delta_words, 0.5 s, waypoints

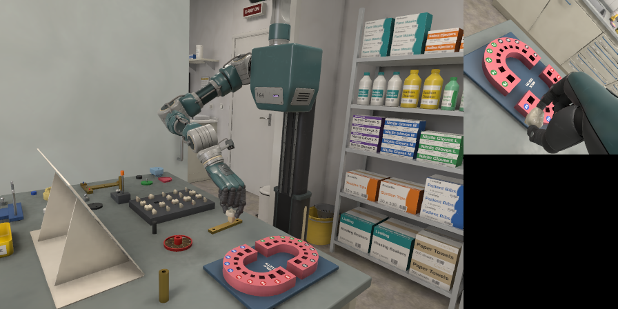R 12 330 779, 1 100 0, 76 -1 -65, 14, tips 15 28 124, 16 68 125, 6 45 63, -10 42 56, -22 42 50. Base. Camera 459, 1 21 98, 100 -4 0

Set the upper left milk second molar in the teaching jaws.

R right 51 down 20 near 50 cw 11 close 14t501507498i501494498m500500500r500500500l501500500 B500500500
